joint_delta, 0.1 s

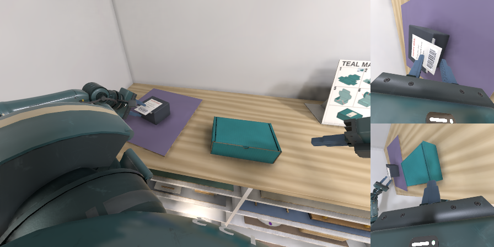R joints 76 21 -68 65 -74 71 11, 578 -1 146, 0 70 -71, 44 -64 -63, 0. L joints 94 130 -105 118 -100 36 -88, 298 587 96, 69 15 -71, -70 -13 -70, 41. Torso joints 377. Base. Head 47 41. Camera 87 62 473, 51 55 -66, 73 -68 0

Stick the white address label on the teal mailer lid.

R500501500501500500500500 L506492485493488478508498 B500500500
